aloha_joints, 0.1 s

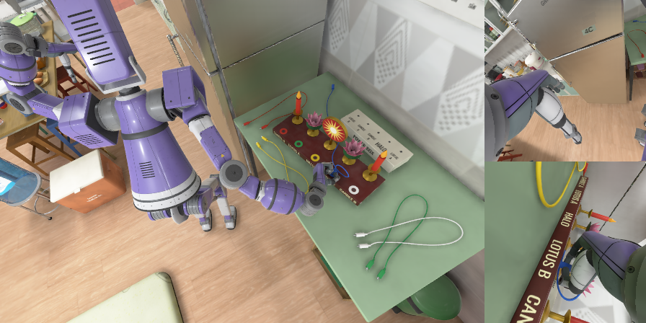R joints -36 17 75 51 -23 68 -2, -137 -703 48, 27 -90 -34, 96 28 4, 1, tips 17 34 106, 19 56 108, 7 45 63, -10 43 56. L joints 127 67 -22 130 124 -111 42, 268 219 429, 0 -1 -100, -82 57 0, 96, tips 15 12 123, 21 -106 124, 4 -106 125, -13 -107 122. Torso joints 394. Base. Camera -556 -434 924, 51 11 -85, -8 -98 -17
[2.217, 1.167, -0.391, 2.267, 2.160, -1.937, 0.735, 1.00, 0.015, 0.012, 0.123, 0.021, -0.106, 0.124, 0.004, -0.106, 0.125, -0.013, -0.107, 0.122, -0.631, 0.303, 1.314, 0.882, -0.399, 1.188, -0.033, 0.01, 0.017, 0.034, 0.106, 0.019, 0.056, 0.108, 0.007, 0.045, 0.063, -0.010, 0.043, 0.056, 0.394, 0.000, 0.000, 0.000]

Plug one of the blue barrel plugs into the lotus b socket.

[2.227, 1.157, -0.396, 2.268, 2.161, -1.939, 0.746, 1.00, 0.015, 0.012, 0.123, 0.021, -0.106, 0.124, 0.004, -0.106, 0.125, -0.013, -0.107, 0.122, -0.627, 0.323, 1.298, 0.848, -0.407, 1.196, -0.024, 0.00, 0.020, 0.046, 0.099, 0.022, 0.040, 0.098, 0.007, 0.045, 0.063, -0.010, 0.043, 0.056, 0.394, 0.000, 0.000, 0.000]
